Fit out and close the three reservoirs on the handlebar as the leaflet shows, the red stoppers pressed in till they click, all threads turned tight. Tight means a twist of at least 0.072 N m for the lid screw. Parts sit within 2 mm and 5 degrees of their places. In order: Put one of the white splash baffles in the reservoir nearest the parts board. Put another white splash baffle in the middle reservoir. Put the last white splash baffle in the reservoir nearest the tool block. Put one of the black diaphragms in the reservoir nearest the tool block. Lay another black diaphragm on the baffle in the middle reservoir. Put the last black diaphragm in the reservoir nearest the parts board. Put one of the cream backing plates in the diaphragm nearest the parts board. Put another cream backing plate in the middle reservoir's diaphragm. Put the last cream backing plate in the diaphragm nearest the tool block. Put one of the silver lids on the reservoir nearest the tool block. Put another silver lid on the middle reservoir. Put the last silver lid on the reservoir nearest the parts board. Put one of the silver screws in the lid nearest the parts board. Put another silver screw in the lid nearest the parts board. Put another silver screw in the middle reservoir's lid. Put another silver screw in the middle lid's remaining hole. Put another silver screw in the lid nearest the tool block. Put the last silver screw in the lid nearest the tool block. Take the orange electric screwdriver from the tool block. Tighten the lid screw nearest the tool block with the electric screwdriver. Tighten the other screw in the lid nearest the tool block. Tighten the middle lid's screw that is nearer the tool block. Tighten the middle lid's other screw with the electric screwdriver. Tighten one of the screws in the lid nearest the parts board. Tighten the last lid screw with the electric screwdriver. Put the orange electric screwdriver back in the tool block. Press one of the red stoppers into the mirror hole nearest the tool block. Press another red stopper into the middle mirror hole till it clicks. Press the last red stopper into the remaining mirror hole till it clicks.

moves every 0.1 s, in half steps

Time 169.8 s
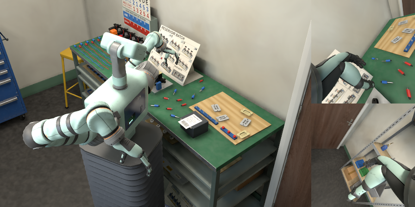C537 R478695425500600500589500454080t513490603i518589604m503590605e395685453 L516764696503599489404500472049t512492605i520430606m506430606e444766666

L571468419502526499500e526478531
L573474418502526499500e537480533
L574478417500526500500e545482535
L574482417500526500500e555482535
L573486415502526499500e563486533
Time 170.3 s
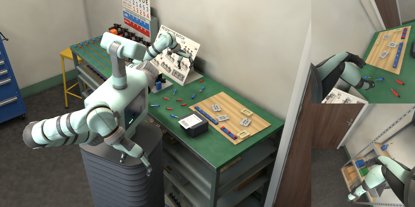C537 R478695425500600500589500454080t513490603i518589604m503590605e395685453 L534759676500600491400499494049t512492605i520430606m506430606e454760676

L573492415502526499500e572490529
L574494417501526497500e579492524
L573500415501526497500e584494518
L573506415502526499500e588498513
L573512418502526499500e593500506
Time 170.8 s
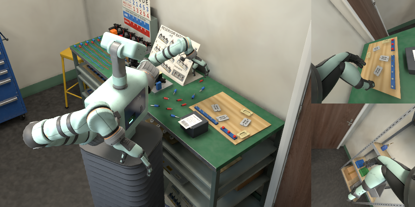C537 R478695425500600500589500454080t513490603i518589604m503590605e395685453 L555759651498600494402499521049t512492605i520430606m506430606e476757682

L573516418501526497500e590504498
L572520416501526497500e590506491
L570524417501526497500e588506484
L569530420501526497500e585512477
L568534421501524497500e583516469
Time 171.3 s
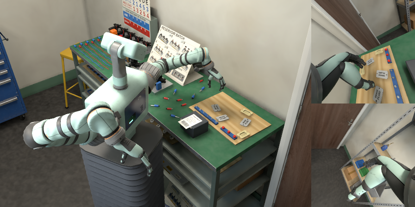C537 R478695425500600500589500454080t513490603i518589604m503590605e395685453 L575767629496600496410498544049t512492605i520430606m506430606e501757680

L566538422501526494500e578520462
L566540422501526494500e574526456
L564544423499526496500e570532446
L564548426499526496500e565536440
L560554428499526496500e559540434
